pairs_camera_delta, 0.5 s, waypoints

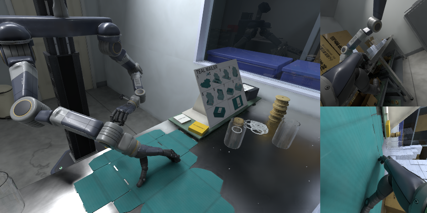R -1 250 629, 40 91 -3, 75 -31 59, 96, tips 17 -37 105, 21 131 106, 4 130 108, -13 131 105, -30 123 86. L -230 101 897, -32 94 -14, 30 24 92, 30, tips 16 -16 107, 16 -78 107, 6 -44 74, -10 -40 66, -21 -39 60. Base. Camera 1275, 5 -87 -49

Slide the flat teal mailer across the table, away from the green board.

R: position x=-6 y=+2 z=+1 rotation rx=+0.6 ry=-0.2 rz=-0.1 thumb thumb_x=+0 thumb_y=+3 thumb_z=+2 index index_x=+7 index_y=-7 index_z=+5 middle middle_x=+0 middle_y=+1 middle_z=+0 ring ring_x=+0 ring_y=+1 ring_z=+0 little little_x=+0 little_y=+2 little_z=-3 | L: position x=+1 y=+0 z=+0 grip=+1 thumb thumb_x=+0 thumb_y=+0 thumb_z=+0 index index_x=+0 index_y=+0 index_z=+0 middle middle_x=+0 middle_y=+0 middle_z=+0 ring ring_x=+0 ring_y=+0 ring_z=+0 little little_x=+0 little_y=+0 little_z=+0 | base forward=+0 left=+0 turn_left=+0.0
